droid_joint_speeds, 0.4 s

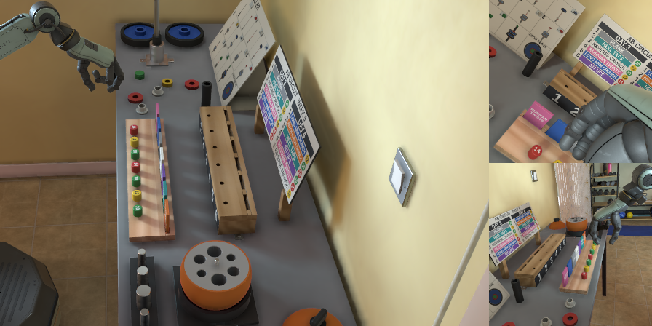R joints -29 -10 123 -13 -77 19, 467 182 208, 3 0 -100, 99 15 3, 32, tips 20 31 147, 31 82 149, 8 82 149, -14 48 79. Torso joints 825. Base. Camera 788 -1400 1254, 6 77 -63, 100 0 8

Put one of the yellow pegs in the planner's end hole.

[0.00, 0.00, 0.00, 0.00, 0.00, 0.00, 0.65, 0.000, 0.003, 0.002, 0.000, 0.000, 0.000, 0.000, 0.000, 0.000, 0.000, 0.000, 0.000, 0.000, 0.137, 0.000, -0.004]
